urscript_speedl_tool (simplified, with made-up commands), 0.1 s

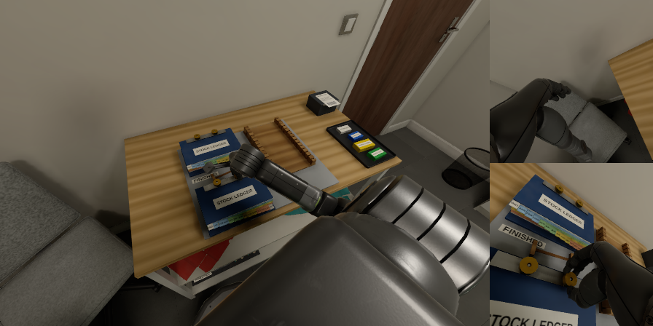R -28 580 427, 0 100 0, -20 0 98, 17, tips 4 32 122, 25 60 124, 4 67 126, -9 41 57, -22 41 52. L -464 222 234, 0 100 0, 62 0 -79, 96, tips 15 12 123, 21 -106 124, 4 -106 125, -13 -107 122, -28 -104 102. Base. Head -38 50. Camera 662, 0 77 64, 100 0 0

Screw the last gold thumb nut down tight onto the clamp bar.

right: speedl(in_tool([0.004, -0.002, 0.002, 0.00, 0.02, -0.53]), a=5)
right: rq_move(206)
right: set_thumb([0.001, -0.012, -0.003])
right: set_index([0.004, 0.018, -0.001])
right: set_middle([-0.005, 0.016, -0.001])
right: set_ring([0.000, 0.000, 0.000])
right: set_little([0.000, 0.000, 0.000])
left: speedl(in_tool([0.000, 0.000, 0.000, 0.00, 0.00, 0.00]), a=5)
left: rq_move(0)
left: set_thumb([0.000, 0.000, 0.000])
left: set_index([0.000, 0.000, 0.000])
left: set_middle([0.000, 0.000, 0.000])
left: set_ring([0.000, 0.000, 0.000])
left: set_little([0.000, 0.000, 0.000])
set_base([0.000, 0.000, 0.00])
set_head([0.00, 0.00])
